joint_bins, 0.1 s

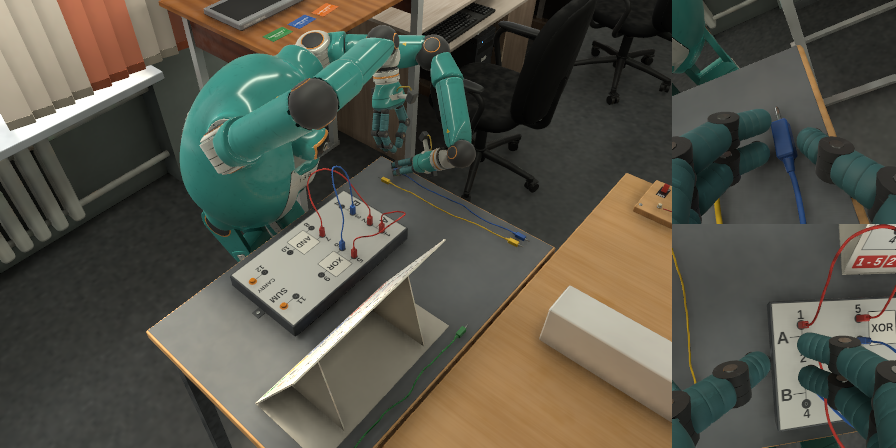R joints 145 44 -86 106 -67 100 18, 399 -44 262, 24 -29 -93, -35 -92 20, 17, tips 0 -17 145, 12 16 147, -12 16 147. L joints 110 42 -107 83 -45 100 101, 357 152 20, -76 23 -61, 52 78 -35, 16, tips 0 17 145, 12 -16 146, -12 -16 146. Torso joints 432. Base. Camera 755 -1086 1109, -32 63 -71, 91 40 -5

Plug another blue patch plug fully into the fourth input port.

128 128 128 128 128 128 128 35 128 128 128 128 128 128 128 128 128 128 128 128 128 128 128 128 17 128 126 128 128 130 128 128 130 128 128 128 128 128
